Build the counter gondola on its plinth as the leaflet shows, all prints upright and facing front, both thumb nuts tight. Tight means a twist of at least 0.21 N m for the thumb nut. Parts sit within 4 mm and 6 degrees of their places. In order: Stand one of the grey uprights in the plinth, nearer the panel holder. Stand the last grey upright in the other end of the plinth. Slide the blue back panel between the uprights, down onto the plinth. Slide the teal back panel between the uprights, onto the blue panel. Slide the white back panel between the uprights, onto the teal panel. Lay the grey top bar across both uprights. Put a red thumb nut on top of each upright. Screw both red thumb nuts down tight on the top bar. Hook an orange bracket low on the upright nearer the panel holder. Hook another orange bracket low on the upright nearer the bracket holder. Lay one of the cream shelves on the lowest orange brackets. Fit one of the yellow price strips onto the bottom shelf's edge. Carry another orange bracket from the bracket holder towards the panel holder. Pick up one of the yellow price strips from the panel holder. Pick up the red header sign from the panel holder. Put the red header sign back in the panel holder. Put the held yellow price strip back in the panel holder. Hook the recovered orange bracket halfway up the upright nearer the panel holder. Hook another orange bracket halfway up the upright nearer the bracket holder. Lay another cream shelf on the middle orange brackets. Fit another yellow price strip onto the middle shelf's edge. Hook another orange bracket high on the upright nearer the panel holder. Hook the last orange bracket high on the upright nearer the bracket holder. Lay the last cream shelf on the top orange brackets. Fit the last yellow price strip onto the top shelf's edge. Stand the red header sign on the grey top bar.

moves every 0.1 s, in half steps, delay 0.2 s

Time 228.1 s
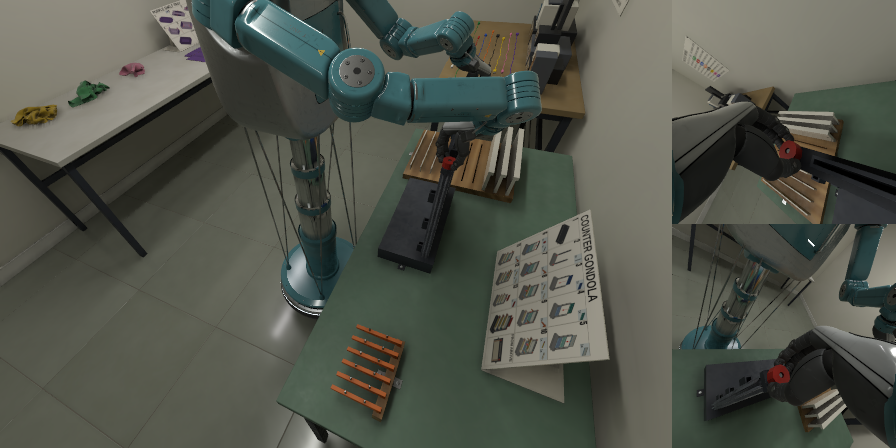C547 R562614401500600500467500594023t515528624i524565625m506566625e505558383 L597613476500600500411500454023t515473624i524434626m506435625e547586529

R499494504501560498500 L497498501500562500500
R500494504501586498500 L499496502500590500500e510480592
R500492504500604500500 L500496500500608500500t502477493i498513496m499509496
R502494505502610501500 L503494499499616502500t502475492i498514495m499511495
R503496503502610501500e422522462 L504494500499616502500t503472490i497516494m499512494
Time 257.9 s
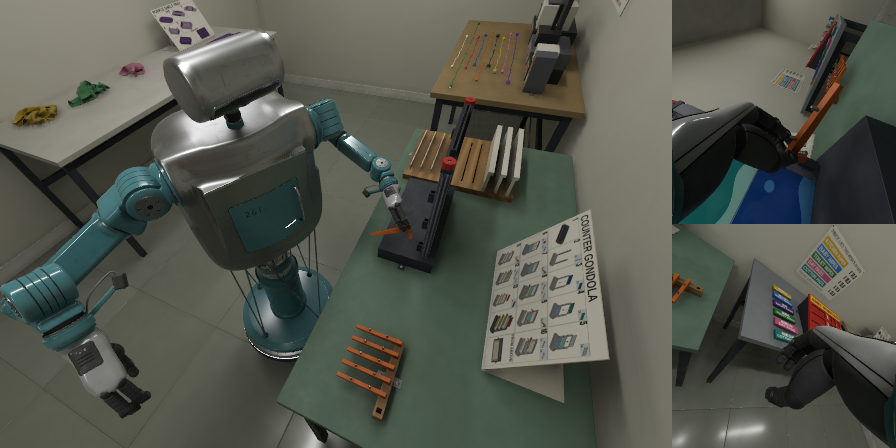C547 R402644289500600499557499418038t515520624i524574625m506573625e334638333 L550688424545570445511557581005t516463624i524443625m506443625e478648510

L554502600507504498500
L556500600510506497500t501482493m499509497
L557498599510508495500
L557494597512510496500
L560490596515512495500e559478508
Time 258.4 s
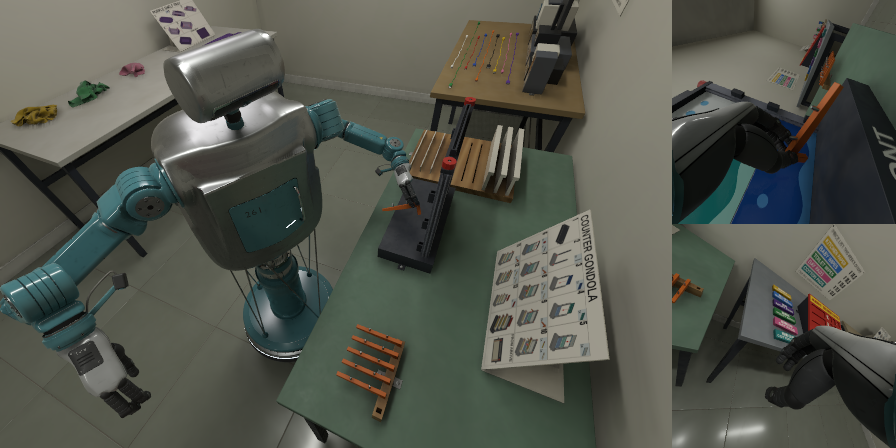C547 R402644289500600499557499418038t515520624i524574625m506573625e334638333 L562688449544573447516552584005t516463624i524443625m506443625e485643513

L561484594518516492500e566488500
L561480592521518491500e572482497
L557478582520518493500e574476496
L550476564518518492500e570482490
L548484544513516494500e568488483
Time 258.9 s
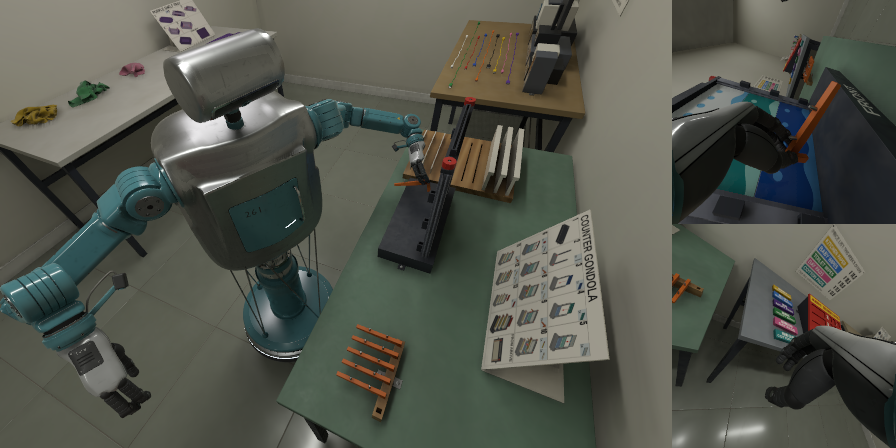C547 R402644289500600499557500418038t515520624i524574625m506573625e334638333 L576684474541578452531537587005t516463624i524443625m506444626e502637514

L551494524505512498500
L546504509499506502500
L535506498497502503500
L519504496497500501500
L508502497
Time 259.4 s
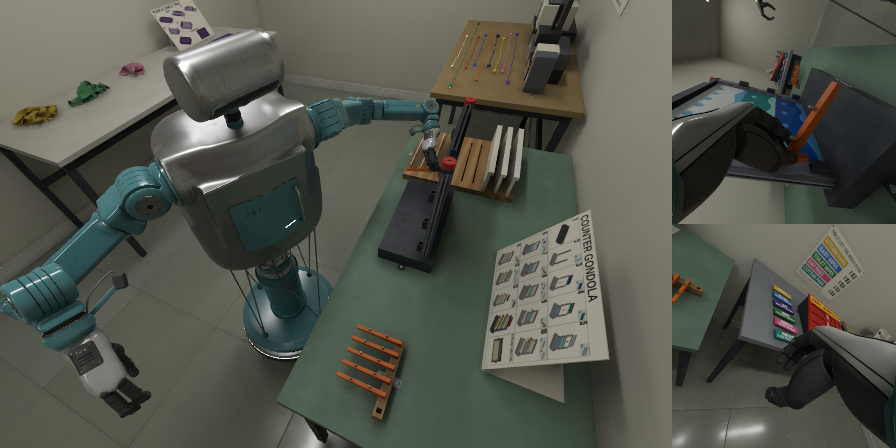C547 R402644289500600499557500418038t515520624i524574625m506573625e334638333 L588682483537580452542532585005t516463624i524443625m506444626e519635509

L503500499
hold
hold
hold
L502498501501502503500
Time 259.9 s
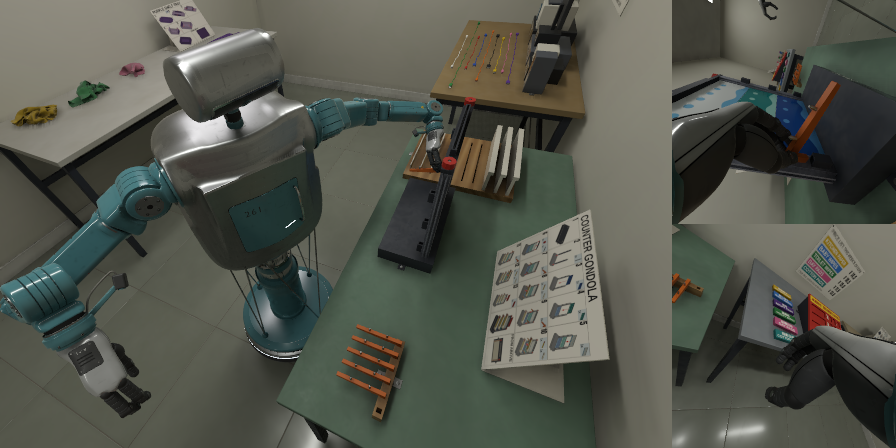C547 R402644289500600499557500418038t515520624i524574625m506573625e334638333 L589683482537579452541533585005t516463624i524443625m506444626e520635508

L502494501502504507500
L504492500502506511500
L504490500505510515500
L505490498505510515500t500482493i498507498m500509495
L507490498505510515500
